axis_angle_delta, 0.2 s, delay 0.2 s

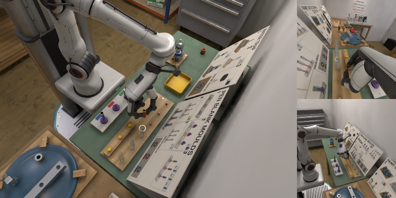R 481 -42 75, 39 -20 -90, -47 -88 -1, 0, tips 25 51 154, 26 79 157, 9 63 90, -14 58 81, -31 59 73. Camera 673 -351 802, -27 45 -85, 81 58 6

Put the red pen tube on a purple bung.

position: -9.7 -1.9 1.5; rotation: 0.00 0.02 -1.00 11.8; thumb: 0.2 1.4 -0.6; index: 0.3 -1.3 -0.8; middle: 0.0 0.1 -0.1; ring: -0.1 0.3 -0.2; little: 0.0 0.1 -0.1
